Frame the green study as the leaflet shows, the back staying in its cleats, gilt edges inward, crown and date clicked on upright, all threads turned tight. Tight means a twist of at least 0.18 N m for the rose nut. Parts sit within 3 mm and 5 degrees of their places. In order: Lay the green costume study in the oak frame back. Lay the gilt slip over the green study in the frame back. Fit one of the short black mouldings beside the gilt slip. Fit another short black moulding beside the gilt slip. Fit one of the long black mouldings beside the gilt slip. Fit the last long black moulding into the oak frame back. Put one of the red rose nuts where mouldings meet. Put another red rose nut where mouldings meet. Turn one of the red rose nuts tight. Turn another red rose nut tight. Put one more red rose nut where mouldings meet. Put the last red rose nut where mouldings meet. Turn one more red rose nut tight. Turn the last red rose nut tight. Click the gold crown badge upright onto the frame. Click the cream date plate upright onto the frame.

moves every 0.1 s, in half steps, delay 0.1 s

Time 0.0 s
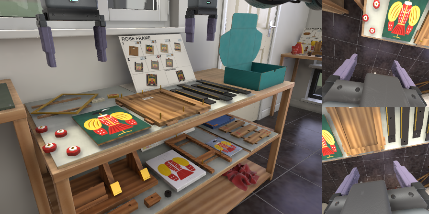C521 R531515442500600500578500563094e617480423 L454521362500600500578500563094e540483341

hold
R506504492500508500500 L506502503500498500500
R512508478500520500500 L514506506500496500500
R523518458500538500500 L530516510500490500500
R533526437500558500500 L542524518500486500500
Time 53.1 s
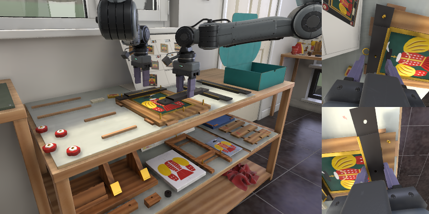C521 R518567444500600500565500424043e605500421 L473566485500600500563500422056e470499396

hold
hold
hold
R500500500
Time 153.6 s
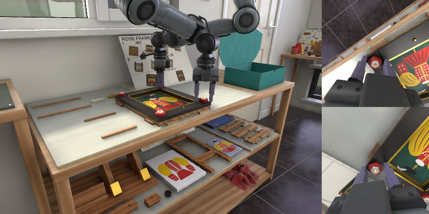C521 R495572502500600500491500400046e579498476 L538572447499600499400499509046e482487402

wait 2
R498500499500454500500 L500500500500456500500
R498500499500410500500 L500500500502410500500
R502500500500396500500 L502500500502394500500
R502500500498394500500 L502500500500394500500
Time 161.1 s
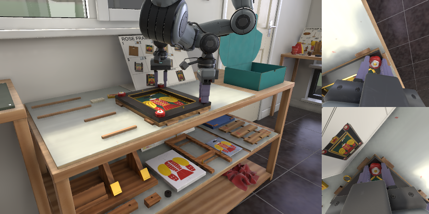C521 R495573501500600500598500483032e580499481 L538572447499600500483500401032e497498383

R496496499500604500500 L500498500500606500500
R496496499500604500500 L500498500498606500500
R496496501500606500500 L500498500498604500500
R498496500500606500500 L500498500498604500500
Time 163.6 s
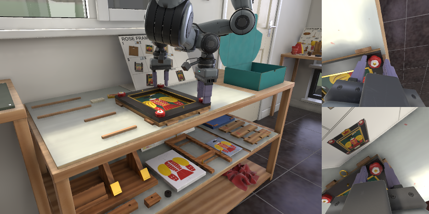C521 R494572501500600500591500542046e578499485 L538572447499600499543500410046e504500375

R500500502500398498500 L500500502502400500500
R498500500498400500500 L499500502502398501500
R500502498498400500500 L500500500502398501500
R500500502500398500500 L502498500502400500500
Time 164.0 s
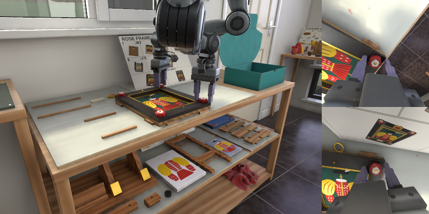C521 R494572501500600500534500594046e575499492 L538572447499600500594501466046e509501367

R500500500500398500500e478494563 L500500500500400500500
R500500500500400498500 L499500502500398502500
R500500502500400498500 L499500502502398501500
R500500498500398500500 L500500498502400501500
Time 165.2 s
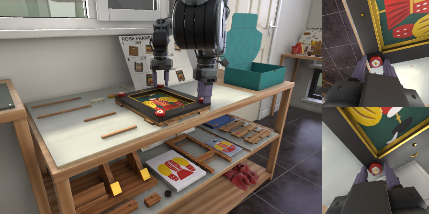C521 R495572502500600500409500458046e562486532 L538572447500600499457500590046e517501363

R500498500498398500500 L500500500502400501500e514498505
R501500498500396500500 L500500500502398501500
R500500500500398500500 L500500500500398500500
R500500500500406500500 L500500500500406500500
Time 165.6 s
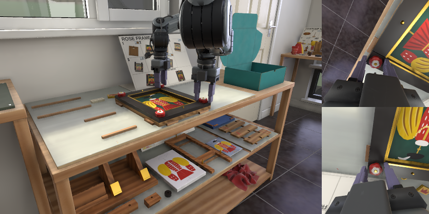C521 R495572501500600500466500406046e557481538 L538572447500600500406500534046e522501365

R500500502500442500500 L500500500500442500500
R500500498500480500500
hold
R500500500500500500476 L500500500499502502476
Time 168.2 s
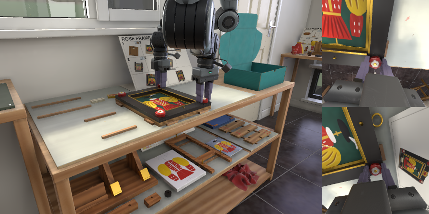C521 R495572501501600500463500593032e571497505 L538572448500600501593500538032e511501363

R496498501500604502500 L499498496498606500500
R496498501500604500500 L499498496498606500500
R498496500500606500500 L500498498498604500500
R498498500500606500500 L500498498499604502500
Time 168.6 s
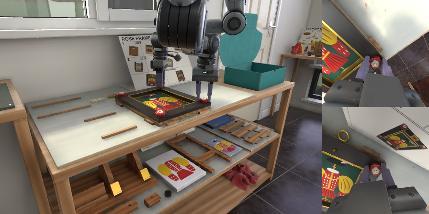C521 R495572501500600500541500591032e575499491 L538572448500600501591500459032e507501369

R498498500500604500500 L500500498499606502500
R498498500500604500500 L500498498499606502500
R496496501500604500500 L498498499499604502500
R496496499500606500500 L498498499498604500500e461488551
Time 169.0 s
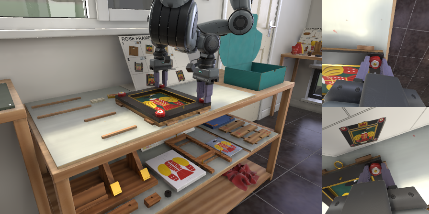C521 R495573501500600500595500533032e579499483 L538572447500600500533500406032e502500377

R496498499500604500500 L498498500498604500500
R496498499500604500500 L498500500498604500500
R498498499500606500500 L500500500498606500500
R498496499500604500500 L500498500498606500500
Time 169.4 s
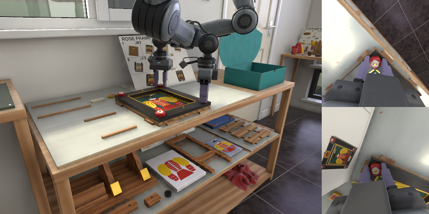C521 R495573502500600500589500454032e580498478 L538572447499600500455500411032e491495389

R498496499500604500500 L500498500498606500500
R498496499500608502500 L500498500500608500500
R496496499500602502500 L499498502500602498500
R498498500500564500500 L499498502500564498500
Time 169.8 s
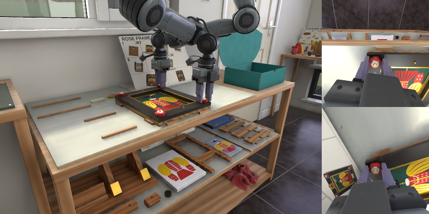C521 R495572501500600500530500405034e579498475 L538572447499600500405499470034e483488399

L500498502500522500500
hold
hold
R502498500500500500514 L500498500500500500514
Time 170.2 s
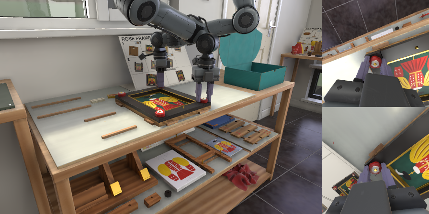C521 R494572501500600500512500401032e578498474 L538572447499600500401499488032e482487400

hold
hold
hold
hold
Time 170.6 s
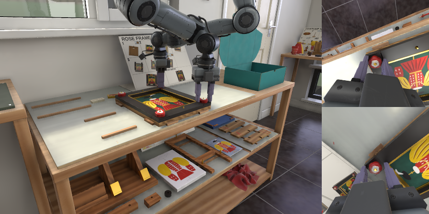C521 R495572501500600500511500401046e578498474 L538572447499600500401499488046e482487400

L500500500
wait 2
R498490500 L500490500
R498480499500498500500 L495480497500498500500
R489474499500490500500 L481472490500486500500
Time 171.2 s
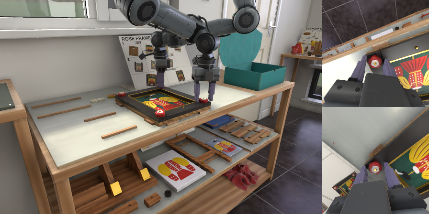C521 R494571501500600500512500401046e579498475 L538570447499600500401499488046e482487400

R480472495500480500503 L462472480500472500500e464488486
R467480490500470500500 L438480468500456500500e435470485
R456492488500462500505 L422490458500444500500e418458475
R451498485500458500500 L414496451500438500500e416456461
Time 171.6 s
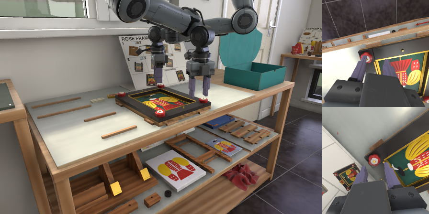C521 R489566500500600500529500404047e575500479 L528565442499600500407500462046e469482396

R453500485500456500503 L413498449500434500500e431466437
R453500487500456500500 L414498451500434498500
R451500485500458500500 L414498451500436498500
R451500485500456500500 L412498452500436500500
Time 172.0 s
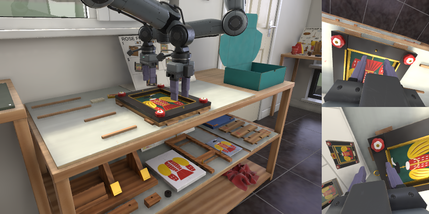C521 R478566497500600500559500419054e566501482 L509565431500600500437500423046e456476378

R453498485500456500504 L412498452500434500500
R453500485500456500500 L414500451500434500500
R451500485500456500500 L413498449500436500500
R452500487500456500500 L412498452500436500500
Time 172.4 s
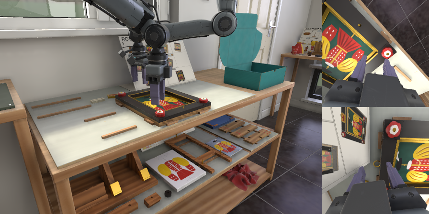C521 R468566494500600500583500444058e556501484 L489564420500600500482500402046e451471357

R453500487498456500505 L412498452500436500500
R453500487498458500500 L414498451500436500500
R451498485500458500500 L414498451500436500500
R451498485500456500500 L412498452500436500500
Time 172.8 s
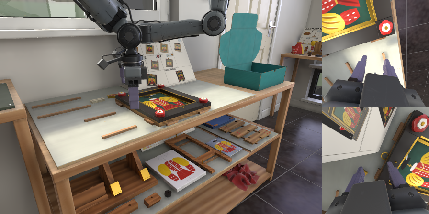C521 R457566491500600500597500474063e545500485 L470564410500600500531500405046e451465341

R452500487500456502504e448490513 L412498452500434500500e501472452
R453500487500456502500 L414498451500434500500
R454500491500458500500 L414498453500436502500
R456504488500460500500 L421498456500442500500
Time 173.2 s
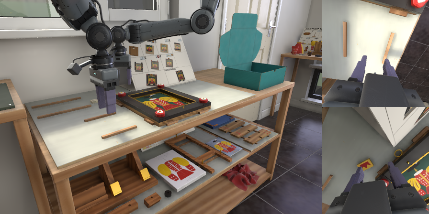C521 R446566488500600500600500508067e534497488 L450563399500600500574500432046e452459332

R462512487500464500503 L430498460500448500500
R473526492498476500500 L452498473500464500500
R484536496498488500500 L476500485500480500500
R496534499500494500500 L490502494
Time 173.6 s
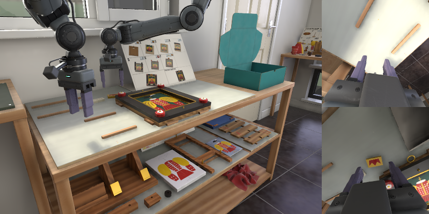C521 R439570485500600500595500531070e525494490 L437563392500600500592500460046e452457328

R500524502
R500512502
hold
hold
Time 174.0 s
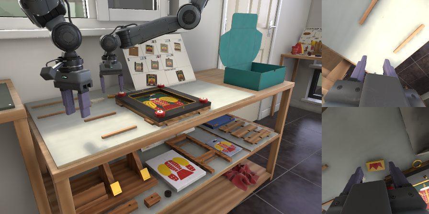C521 R439575486500600500595500532070e524493490 L436563391500600500593500462046e452457328

hold
R501504498
R501510498
R501518496
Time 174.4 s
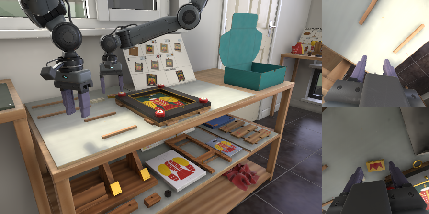C521 R439576485500600500595500532070e524493490 L436563391500600500593500462046e452457328

R501522498
R501520498
R502514500
R500506500500502500500
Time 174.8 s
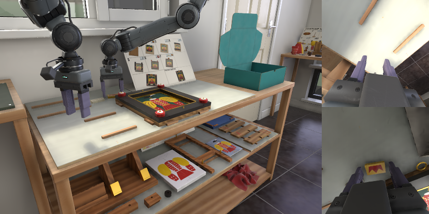C521 R439580485500600500595500532070e523493491 L436563391500600500593500462046e452457328

R500502500
hold
R500500500500500500469
hold
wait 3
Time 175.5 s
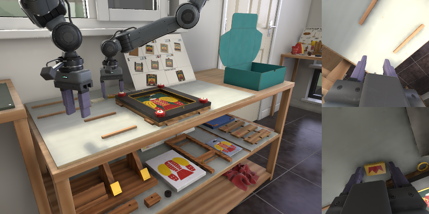C521 R439580485500600500595500531063e523493491 L436563391500600500593500462046e452457328

hold
hold
hold
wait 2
R500488498
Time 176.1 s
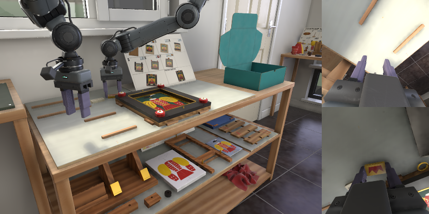C521 R439580485500600500595500531051e523493491 L436563391500600500593500462046e452457328

R500474498
R500458500500498500500
R502446500500492500500
R508448498500478500500
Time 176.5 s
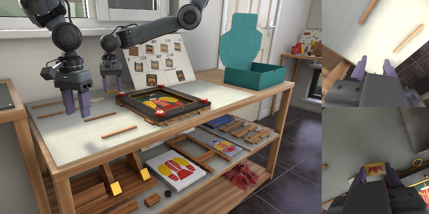C521 R439571485499600500594501534051e526494489 L436563391500600500593500462046e452457328

R516462496500460498500
R521480495501438498500
R525494492500420500500e507502513
R529500491500414500500
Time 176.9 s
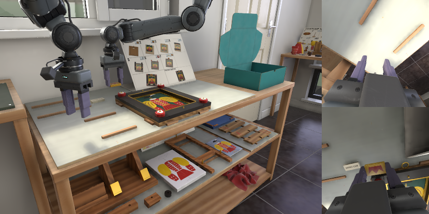C521 R443566483499600500570500571051e529496490 L436563391500600500593500462046e452457328

R529500493500414498500
R527502491500414498500
R527500491500412498500
R527500493500412498500
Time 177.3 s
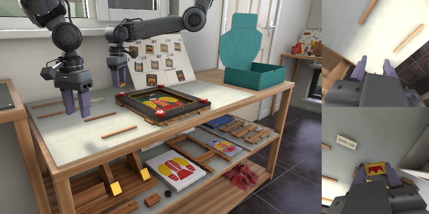C521 R450566481500600500510500600051e531496493 L436563391500600500593500462046e452457328

R527500491500414500500e496494526
R529500491500414500500e503498520
R529500493500414498500e516506500
R530502488500414498500e524510488
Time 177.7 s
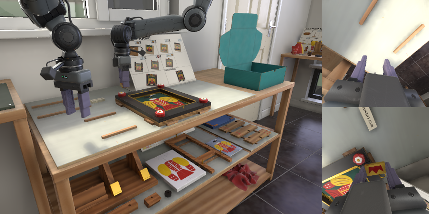C521 R456566480500600500446500584051e532496497 L436563391500600500593500462046e452457328

R528502489500414500500e526510487
R529502491500414500500e528510487
R529500491500412500500e528508487
R529500491502412500500e526508487
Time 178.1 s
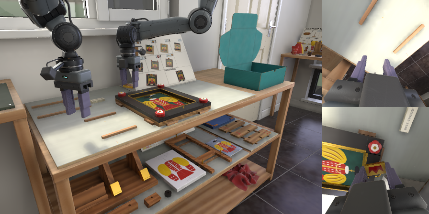C521 R462566477500600499405500532051e538498494 L436563391500600500593500462046e452457328

R527500491502412500500e526508489
R527500491500414500500e526506489
R529500491500416500500e527506491
R525506494500424500500e525504500
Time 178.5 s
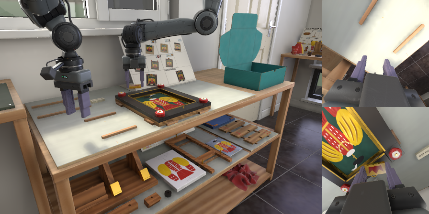C521 R468566475500600500406500467051e544500492 L436563391500600500593500462046e452457328

R519512495500438500500e521502509
R511514495500460500500e511498520
R506514499500480500500e504496524
R502510500
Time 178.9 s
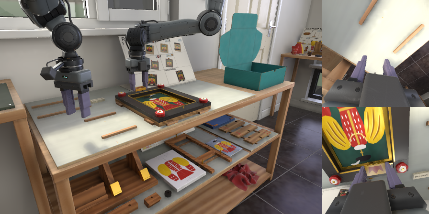C521 R471569475500600500421500438051e547499495 L436563391500600500593500462046e452457328

hold
hold
hold
R503500512
R506500523e510502500
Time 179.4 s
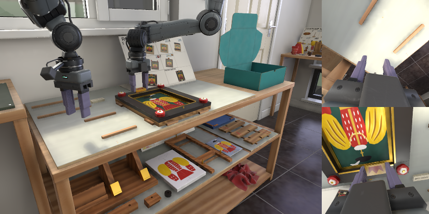C521 R471569475500600500422500438051e547499496 L436563391500600500593500462046e452457328

R507500537e518504498
R508502541e520502499
R507504535e517500502
R506504523e514500505
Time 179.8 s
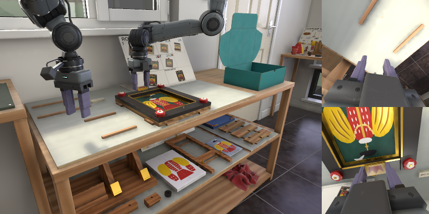C521 R473569482500600500422500438051e551500496 L436563391500600500593500462046e452457328

R503504512e506500507 L500500500
R501506504e502500510
R500510500
R500510498
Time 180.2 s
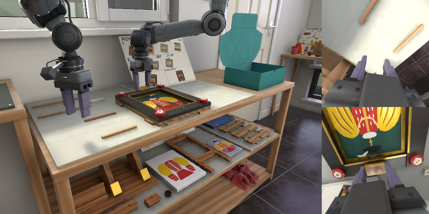C521 R474571485500600500422500438051e552500498 L436563391500600500593500462046e452457328

R500508500
R500506500
hold
hold
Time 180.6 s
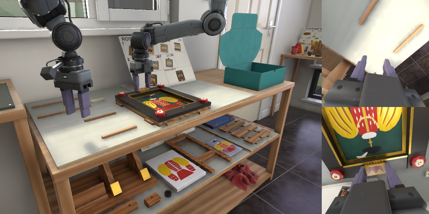C521 R474572485500600500422500438051e552499499 L436563391500600500593500462046e452457328

R500506500
R500510500
R500514500
R500518500
R500520500
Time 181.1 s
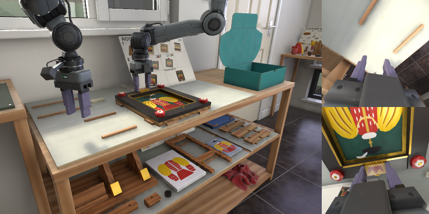C521 R474572485500600500422500438051e552499500 L436563391500600500593500462046e452457328

R500518500500500500500
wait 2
R500510500
R500506500
R500500500
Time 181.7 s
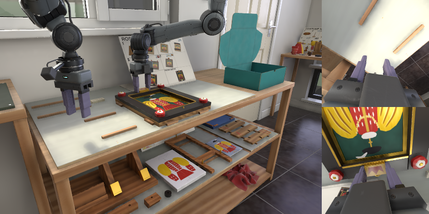C521 R474573485500600500422500438051e551499500 L436563391500600500593500462046e452457328

R500496500
R500494500
hold
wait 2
R500498500
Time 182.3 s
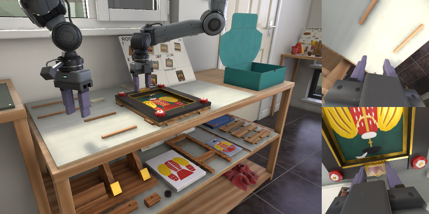C521 R474573485500600500422500438051e552499500 L436563391500600500593500462046e452457328

R500502500500500500515
hold
hold
hold
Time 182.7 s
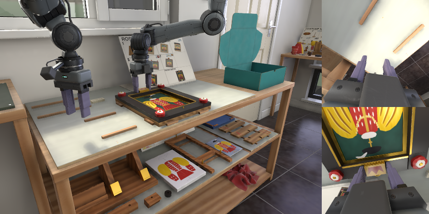C521 R474573485500600500422500438066e552499501 L436563391500600500593500462046e452457328

hold
hold
R500490500
R498480499500502500500
R486470493500512500500
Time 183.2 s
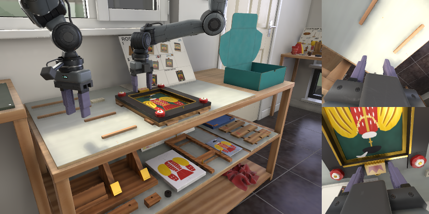C521 R474571485500600500421500438066e552500498 L436563391500600500593500462046e452457328

R471468491500524500495
R449476484500546500500
R431488478500564500490
R421496474500572500500
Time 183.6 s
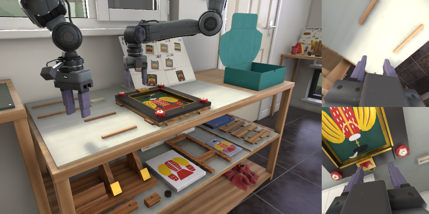C521 R463566481500600500406500467065e544500489 L436563391500600500593500462046e452457328

R417498473500576500487
R415498474500578500500
R415500474500580502496
R415500474500580502500
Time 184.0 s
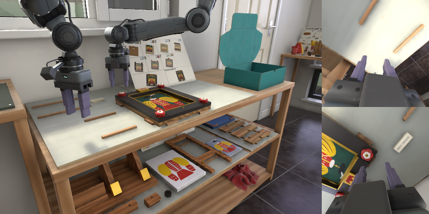C521 R445566475501600500403501526048e529496488 L436563391500600500593500462046e452457328

R417500473500576502497
R424504476500570502500
R433514479500560502500
R455528486500540502500
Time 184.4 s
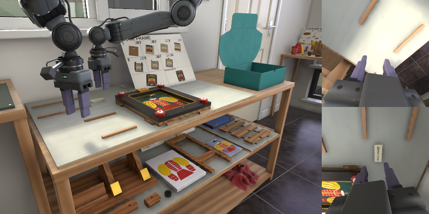C521 R428567470500600500430501571045e513488483 L436563391500600500593500462046e452457328

R476536494500522502500
R494534499
R500524502
R500512500500500500500
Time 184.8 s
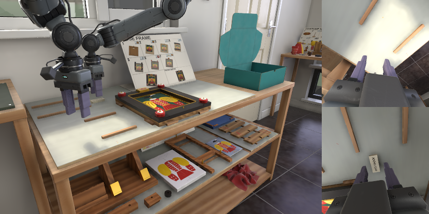C521 R425574469500600500437500578045e507484482 L436563391500600500593500462046e452457328

hold
hold
hold
hold
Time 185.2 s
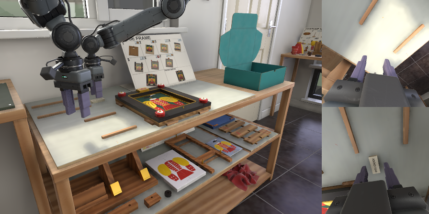C521 R425574469500600500438500578045e507484482 L436563391500600500593500462046e452457328

hold
R500504500
R501510498
R501518496
R500524498500498500500
